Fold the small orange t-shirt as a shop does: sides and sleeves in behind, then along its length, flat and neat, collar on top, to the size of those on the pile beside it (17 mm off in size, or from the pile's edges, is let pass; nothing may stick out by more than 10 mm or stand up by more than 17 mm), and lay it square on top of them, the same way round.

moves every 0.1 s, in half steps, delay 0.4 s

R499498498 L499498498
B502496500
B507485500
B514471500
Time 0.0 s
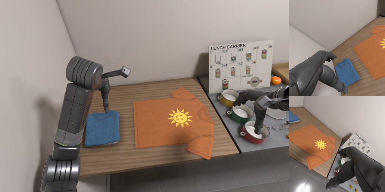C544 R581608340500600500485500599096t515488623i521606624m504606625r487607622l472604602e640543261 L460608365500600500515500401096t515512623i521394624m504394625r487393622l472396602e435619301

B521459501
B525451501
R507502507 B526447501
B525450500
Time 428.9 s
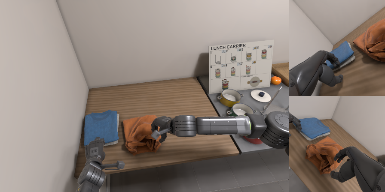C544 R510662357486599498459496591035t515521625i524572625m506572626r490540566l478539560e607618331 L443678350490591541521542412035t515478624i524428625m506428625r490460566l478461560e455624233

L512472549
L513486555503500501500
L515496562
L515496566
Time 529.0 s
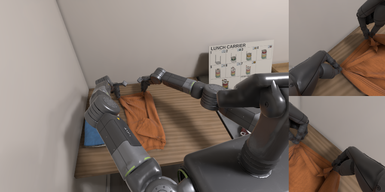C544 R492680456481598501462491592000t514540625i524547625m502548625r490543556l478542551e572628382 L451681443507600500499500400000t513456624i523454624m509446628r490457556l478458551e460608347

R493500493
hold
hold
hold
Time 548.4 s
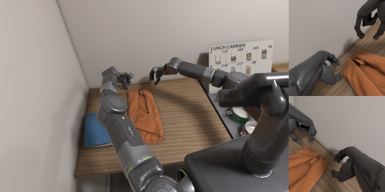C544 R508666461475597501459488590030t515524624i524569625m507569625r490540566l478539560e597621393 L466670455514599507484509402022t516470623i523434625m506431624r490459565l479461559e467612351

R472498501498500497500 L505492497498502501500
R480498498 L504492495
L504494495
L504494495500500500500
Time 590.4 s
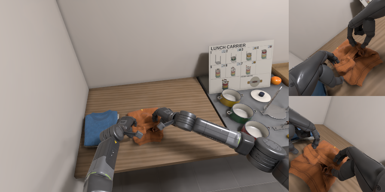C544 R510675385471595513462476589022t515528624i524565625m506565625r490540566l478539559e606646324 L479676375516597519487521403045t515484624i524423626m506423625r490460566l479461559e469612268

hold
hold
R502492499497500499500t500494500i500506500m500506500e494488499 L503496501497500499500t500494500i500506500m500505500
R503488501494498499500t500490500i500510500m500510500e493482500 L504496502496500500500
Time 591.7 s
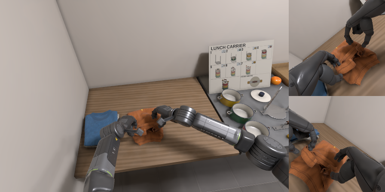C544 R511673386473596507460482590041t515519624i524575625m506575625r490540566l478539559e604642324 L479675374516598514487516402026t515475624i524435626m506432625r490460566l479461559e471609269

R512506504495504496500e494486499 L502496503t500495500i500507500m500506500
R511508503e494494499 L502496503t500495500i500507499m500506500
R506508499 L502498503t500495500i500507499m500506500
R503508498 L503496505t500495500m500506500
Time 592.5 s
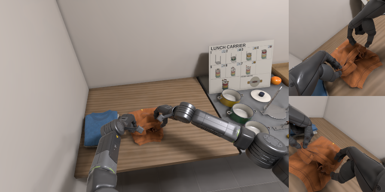C544 R514675388478598502462489592042t515518624i524575625m506575625r490540566l478539559e603638324 L479675376516598514487516402001t515464625i524450626m506446626r490460566l479461559e473611271

Lt502480492i497509496m499509494r500500497l500500498
Lt502476490i496512495m499512493
L501496497r500500497l501500497
Lr500500497
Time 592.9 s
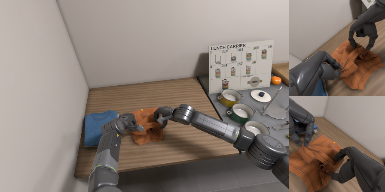C544 R514678387478598502462489592042t515518624i524575625m506575625r490540566l478539559e603640324 L480675378516598513487516402000t515463626i525451625m507449627r490460566l479461559e474611272

Li494509496l501499497
Lr500500497
Ll500500498
Lr500499497l500500498
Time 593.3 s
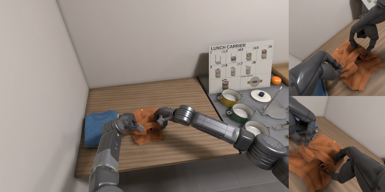C544 R514679387478598502462489592042t515518624i524575625m506575625r490540566l478539559e603640324 L480675378516598514487516402000t516462625i526453625m509449626r490460563l479461557e474612273

Ll500500498
Lr499499498l500499498
Lr499499498
Ll500499499
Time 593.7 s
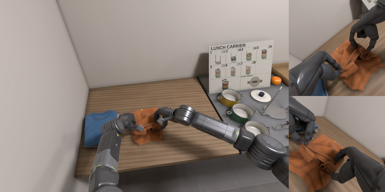C544 R514679387478598502462489592042t515518624i524575625m506575625r490540566l478539559e603640324 L480675378516598514487516402000t515462625i523453625m509449626r491460559l479461554e474612272

Lr500499499l500499499
Lr500498499
Ll500499500
Ll500499500
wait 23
R504498495
R504498491 L502496496
R504498488
R504496483 L504494495
R503496482 L503494493
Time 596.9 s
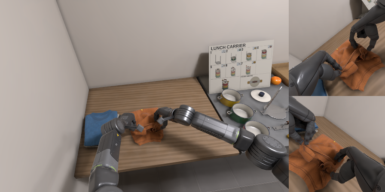C544 R514679387478598502462489592042t515518624i524575625m506575625r490540566l478539559e603640324 L480675378516598514487516402000t515462625i523453625m508449626r490457556l478458551e474612272

R503496479 L503494493
R503494479 L504494491
R505492481 L505494492
R503492482 L504494491
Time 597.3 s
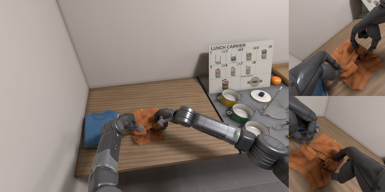C544 R514679385478598502462489592042t515518624i524575625m506575625r490540566l478539559e605641324 L480674377516598514487516402000t515462625i523453625m508449626r490457556l478458551e474611272

R503492482
R503490482 L503496493
R504490483 L503494493
R503490486 L503494493
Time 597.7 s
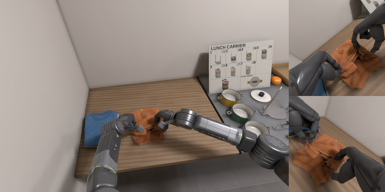C544 R514678381478598502462489592042t515518624i524575625m506575625r490540566l478539559e607642325 L480674376516598514487516402000t515462625i523453625m508449626r490457556l478458551e473610271

hold
R501494494
hold
L503498498
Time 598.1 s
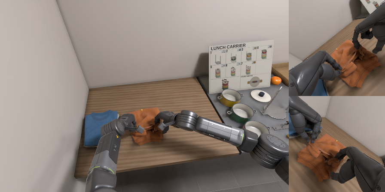C544 R514677379478598502462489592042t515518624i524575625m506575625r490540566l478539559e608642326 L480674375516598513487516402000t515462625i523453625m508449626r490457556l478458551e473609270

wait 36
R501496502t500502500i500498500m500498500
R500496504t500505500i500495500m500495500
R500496507i500495500
R500496507t500504500i500495500m500495500
R500494507502500499500t500504500i500494500m500495500
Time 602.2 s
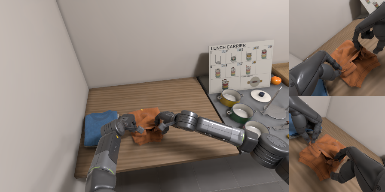C544 R514676378478598502462489592042t515518624i524575625m506575625r490540566l478539559e609642326 L480673375516598514487516402000t515462625i523453625m508449626r490457556l478458551e472609270

R499494506i500495500m500495500
R499496506t500504500i500494500m500495500
R500496504t500504500i500494500m500495500
R500496504t500504500i500494500m500495500
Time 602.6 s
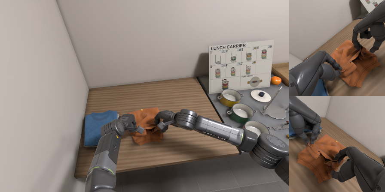C544 R514676379478598502462489592031t515523624i524569626m506569625r490540566l478539559e608642325 L480673375516598514487516402000t515462625i523453625m508449626r490457556l478458551e472609270

R500496504t500504500i500494500m500495500
Rt500504500i500494500m500495500
R501496502t500504500i500494500m500495500
Rt500504500i500494500m500495500
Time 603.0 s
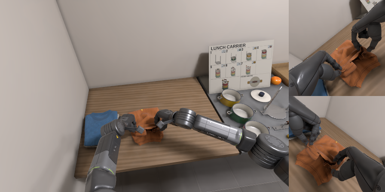C544 R513676380479598503462489592021t515527624i524563626m506564625r490540566l478539559e606641325 L480673375516598514487516402000t515462625i523453625m508449626r490457556l478458551e472609270

R503496501t500504500i500494499m500495500
R503496501t500505500i499493499m500495500
R501496502t500505500m500495500
Rt500505500m500494500
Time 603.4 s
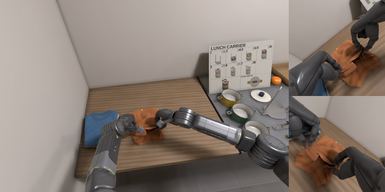C544 R513675381479598503462489592008t515533624i524555626m506557625r490540566l478539559e605641325 L480673375516598514487516402000t515462625i523453625m508449626r490457556l478458551e472609270

R502498499t500507499m500494499
Rt500508498i499496499m500496498r500500499
Rt501517495i497491497m499493496r500500497l501500498
Rt502524491i496487495m498490494
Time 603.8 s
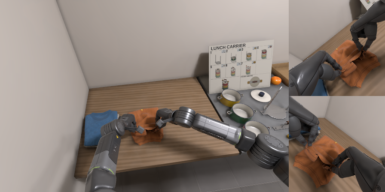C544 R513675382479598503462489592001t515535625i524550626m506552626r490540566l478539559e605640324 L480673375516598514487516402000t515462625i523453625m508449626r490457556l478458551e472609270

Rt502525490m498489493r500500497l501501497
Rr500500497
Rr500500497l501500498
Rr500500497l500500498
Rr500500497l500500498
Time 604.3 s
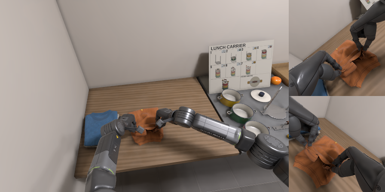C544 R513675382479598503462489592000t515535626i524550626m506551626r490540564l479539558e605640324 L480673375516598514487516402000t515462625i523453625m508449626r490457556l478458551e472609270

Rl500500498
Rr500501497l500501498
Rl500501498
Rl500501498
Rr500501499
Rl500501499
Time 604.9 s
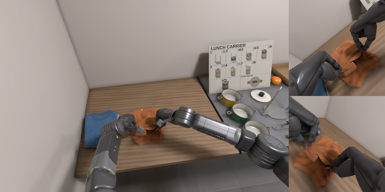C544 R513675382479598503462489592000t515535625i525550626m504550625r490540559l479540554e605640324 L480673375516598514487516402000t515462625i523453625m508449626r490457556l478458551e472609270

Rr499501499
Rr499501499
Rr500501499
Rr500501499
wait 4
R504494495503500501500 L501496494
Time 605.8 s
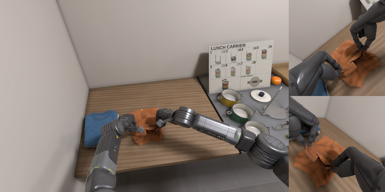C544 R513675382479598503462489592000t515535625i525550626m504550625r490543556l478542551e605640324 L480673375516598514487516402000t515462625i523453625m508449626r490457556l478458551e472609270

R505492490504500502500 L502494492504498500500
R506492487508500502500 L503494489507498500500
R508490486510502505500 L503494489510498501500
R508490483515502505500 L502494487513498502500
R509492480515502505500e528506506 L502496485514498500500i497510496
R510494478517502504500 L503498482514498500500
R509494476518502506500 L502498480516498499500
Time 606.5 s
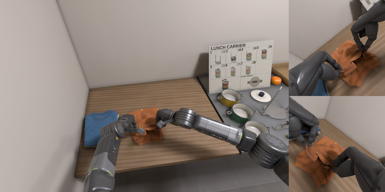C544 R513675381478597505462486591000t515535625i525550626m504550625r490543556l478542551e607641325 L480673374516597516488518402000t515462625i523453625m508449626r490457556l478458551e471608268

R509498476518502506500 L503498482516498499500
R508502479518502506500 L503500482516498499500
R506502480518502503500 L504502483516498499500
R507506481518502503500 L503506482516498499500
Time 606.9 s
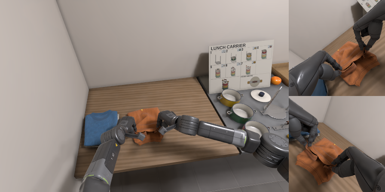C544 R514673378475596515464476590000t515535625i525550626m504550625r490543556l478542551e612643326 L480673372515596524489526404000t515462625i524453625m508449626r490457556l478458551e467607264

R506506482515502502500 L504508483516498499500
R508506486514502503500 L502506485514498500500
R504504488511502503500 L504506488512498500500
R505504490508502502500 L504504491507500500500
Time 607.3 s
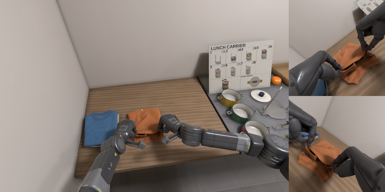C544 R515674374472592527466465587000t515535625i525550626m504550625r490543556l478542551e616646327 L480673369515593535491536407000t515462625i524453624m508449626r490457556l478458551e463607258

R503500493506502501500 L503502493504500500500
R502500496 L502498496
hold
hold
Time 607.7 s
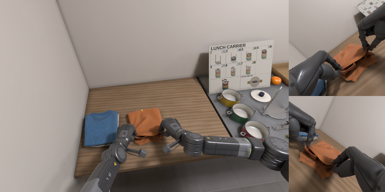C544 R516675372471589536468456584000t515535625i525550626m504550625r490543556l478542551e618649326 L480675367514589544492545411000t515462625i524453624m508449626r490457556l478458551e460611254

hold
hold
R501498502 L502498503
R501498506503500501500 L501498506503500501500
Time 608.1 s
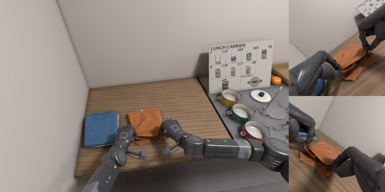C544 R516675372471588538469454583000t515535625i525550626m504550625r490543556l478542551e618650326 L480675366515588545492547412000t515462625i524453624m508449626r490457556l478458551e459612253

R500500512504500502500 L502500511
R501500513506500501500 L503500512504500500500
R500502514506500501500 L504502514504500500500
R498504513 L503504512504500500500
R499508510504500502500e497500499 L502508511504500500500
R500512507 L504512507504500500500
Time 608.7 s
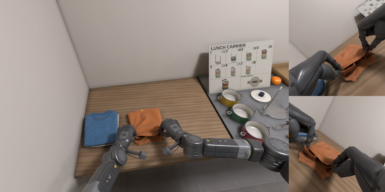C544 R516676373470587539469453582000t515535625i525550626m504550625r490543556l478542551e617650326 L480676368514588546492548412000t515462625i524453624m508449626r490457556l478458551e459614254

R501516506504500502500 L503516505
R500518504 L505516504503500501500
R501516502 L505516504
R501514502 L506514501
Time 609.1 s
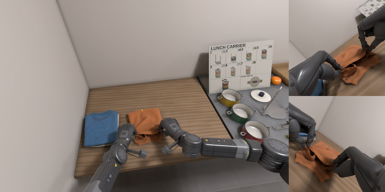C544 R515677376470586541469450581000t515535625i525550626m504550625r490543556l478542551e617651326 L480677371515586548492550414000t515462625i524453624m508449626r490457556l478458551e459618255

hold
hold
L502498499
R503498498
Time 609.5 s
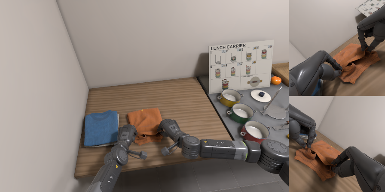C544 R515680377469585543469449580000t515535625i525550626m504550625r490543556l478542551e617653325 L481681372515585550492551414000t515462625i524453624m508449626r490457556l478458551e459623256

hold
hold
R502500499 L503500498
R502502499
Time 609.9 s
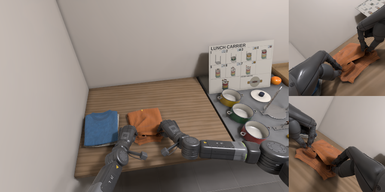C544 R515682377469585543470449580000t515535625i525550626m504550625r490543556l478542551e616653325 L481682372515585550492551415000t515462625i524453624m508449626r490457556l478458551e459624256

R502502499
R502502499 L502500499
R502502499
R502502499
R503502498 L502500499
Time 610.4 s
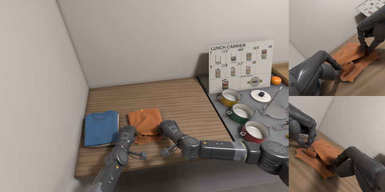C544 R515682377469585543470449580000t515535625i525550626m504550625r490543556l478542551e616654325 L481682372515585550492551415000t515462625i524453624m508449626r490457556l478458551e459624256

R503502498
R503502501
L504500500
R502502499
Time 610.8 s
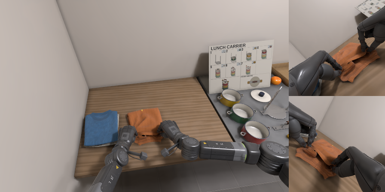C544 R515683377469585543470449580000t515535625i525550626m504550625r490543556l478542551e616654325 L481682372515585550492551415000t515462625i524453624m508449626r490457556l478458551e459625256

hold
hold
hold
hold
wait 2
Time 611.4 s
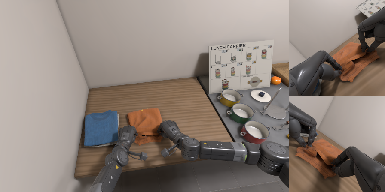C544 R515683377469585543470449580000t515536625i525550626m504550625r490543556l478542551e616654325 L481682372515585550492551415000t515462625i524453625m508449626r490457556l478458551e459625256

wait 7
B498500500
B490502500
L503500498 B478504500
R503500493 B471506500
B477505500
hold
hold
hold
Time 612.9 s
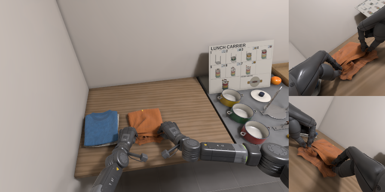C544 R515683374469585543470449580000t515536625i525550626m504550625r490543556l478542551e617654321 L481683369515586549492551414000t515462625i524453625m509449626r490457556l478458551e459625252

hold
hold
hold
hold
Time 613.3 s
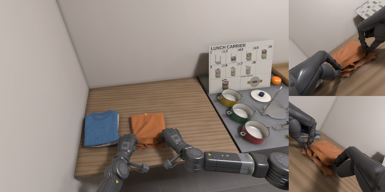C544 R516683366469585543469448580000t515536625i525550626m504550625r490543556l478542551e617655314 L482683361515585550492551415000t515462625i524454624m508449626r490457556l478458551e460625246

hold
R502498499
hold
hold
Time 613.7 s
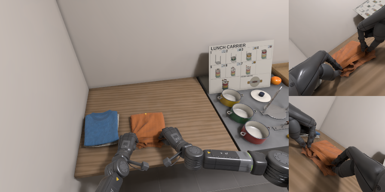C544 R516683367469585543470449580000t515536625i525550626m504550625r490543556l478542551e618654315 L482683362515585550492551415000t515462625i524454624m509449626r490457556l478458551e460625246

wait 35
L502496499
R502492499 L502490499
R503486498 L502484499
R503480498 L503478498
R503476498 L502476496
R505474497 L502474499
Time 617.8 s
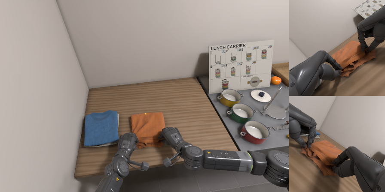C544 R516683367469585543470449580000t515536625i525550626m504550625r490543556l478542551e618654315 L482683362515585550492551415000t515462625i524454624m509449626r490457556l478458551e460625246

R505476497 L502476499
R506480494 L503480498
R505484492 L504484495
R508488490501500502500 L503486493503500501500
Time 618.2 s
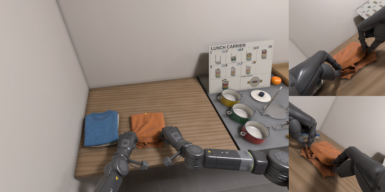C544 R516680367469585543469449580000t515536625i525550626m504550625r490543556l478542551e618653315 L482680362515585550492551415000t515462625i524454624m509449626r490457556l478458551e460622246

R510490489503500501500 L502490492
R509494488503500501500 L502494492503500501500
R507496489503500501500 L503496493
L504496495502500499500
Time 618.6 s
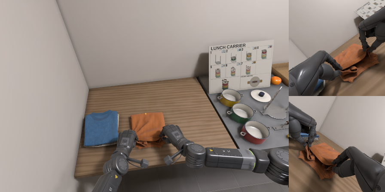C544 R517677366469585543470449580000t515536625i525550626m504550625r490543556l478542551e619652316 L482676362515585550492551415000t515462625i524454624m509449626r490457556l478458551e460619246

hold
hold
hold
L502498499
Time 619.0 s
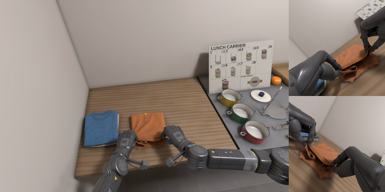C544 R518676364469584544470447579000t515536625i525550626m504550625r490543556l478542551e620652316 L482675361515585551492553415000t515462625i524454624m509449626r490457556l478458551e459619244

hold
hold
hold
hold
hold
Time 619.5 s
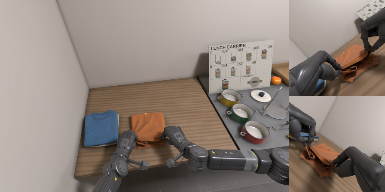C544 R518676364468584544470447579000t515536625i525550626m504550625r490543556l478542551e620653316 L482675361515584551492553416000t515462625i524454624m509449626r490457556l478458551e459619244

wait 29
R502500499 L503500498
R503504498 L502504496
R502508496 L502508496498500501500
R502510496498500501500 L502510496
R501512497497500499500 L503512498
R503512498 L502514496
R503510498e498498501 L501510497498500501500
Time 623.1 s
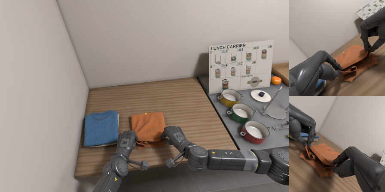C544 R518676364468584544470447579000t515536625i525550626m504550625r490543556l478542551e620653316 L482676360515584551492553415000t515462625i524454624m509449626r490457556l478458551e459620244

R503506498 L502508496
hold
hold
hold
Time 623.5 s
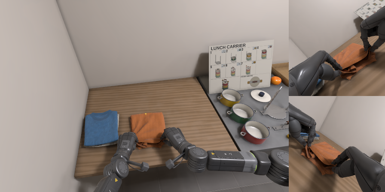C544 R518679364469585543470448580000t515536625i525550626m504550625r490543556l478542551e620654315 L482678360515585551492552415000t515462625i524454624m509449626r490457556l478458551e459622244

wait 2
R502498499498500501500t502524491m501490495 Lm497511494
R502496499497500499500t501515494i497496498m502497497r500499502l500499501 L502496499497500499500t501486494i498501499m497504496r500501502l500501501
R501496497494500499500t500499498i500509500m502510499r500499504l501499503 L502494499496500500500t500503499i500486502m499491499r500502505l501501503
R501494497494500499500t500487499i500519500m502520500r500498508l501497506 L503492498496500500500t500515499i500477501m498481499r500504507l501502507
R501494497494500499500t500483500i499521499m501522500r500499505l501498507 L503494498494500501500t501518500i500476500m499479500r500502507l501501504
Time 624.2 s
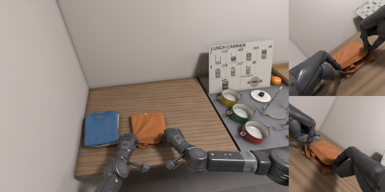C544 R518680364469585543470448580000t515536625i525550626m504550625r490543556l478542551e620654315 L482680360515585550492552415000t515462625i524454624m509449626r490457556l478458551e459622244

R502494499493500497500t500486501m501514501 L505494497493500500500l500501502
R502494499492500498500r500500502 L504494500491500501500t500506500i500493499m500494500r500499503l500500502
R502494499491500496500t500499500i500501500r500500502l500500501 L503494498491500501500i500499500m500499500r500500502
R501494497491500496500r500500502l500500501 L503494498489498502500
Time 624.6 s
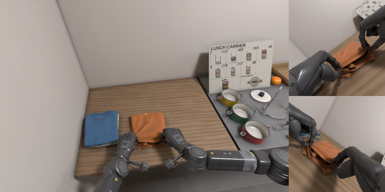C544 R518680363469586541469451581008t515535623i525557626m505559624r490541560l479540554e620653316 L482680360515586548492550414007t515465624i524443626m507441625r490459560l479460554e460620245

R500494496491502496500r500500502 L504494495489498502500l500500501
R501496494491502496500 L507494496489498502500
R502496496492502495500 L504496495490498504500
R502496496492502495500 L505494497492498503500
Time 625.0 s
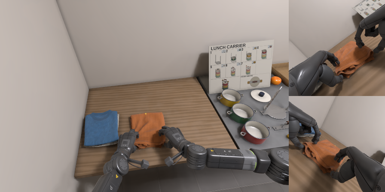C544 R518680363471589536468455584037t515521624i524573625m506573625r490540564l479539559e619652316 L482680360515589544492545411037t515479624i524427625m506427625r490460566l478460558e461616247

R501496497493502497500 L502494496493498504500l501501501
R501496497493502497500 L502496496494498501500
L502496496495498503500
hold
